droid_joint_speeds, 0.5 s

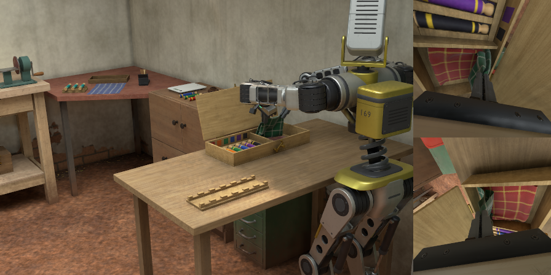R joints 90 26 -108 62 -71 43 -72, 640 -119 115, 36 38 -85, -90 -9 -42, 2. L joints 83 12 -96 63 -103 50 -33, 627 -3 115, 43 -30 -85, 90 10 42, 2. Torso joints 424. Base. Camera -1274 1376 833, 83 -46 -32, -50 -87 -4

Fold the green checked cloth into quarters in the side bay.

[-0.06, 0.14, -0.17, 0.33, 0.05, 0.05, 0.18, 0.97, -0.14, 0.08, -0.09, 0.27, 0.13, 0.05, 0.17, 0.97, -0.002, 0.000, 0.000, 0.000]
